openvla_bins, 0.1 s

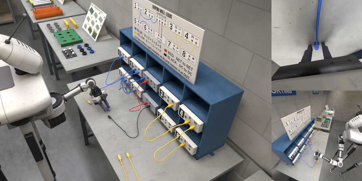R -212 129 1703, 46 81 36, 44 -56 70, 32. Base. Camera 1173, 0 -78 -62

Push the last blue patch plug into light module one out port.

128 128 128 128 128 128 0 128 128 128
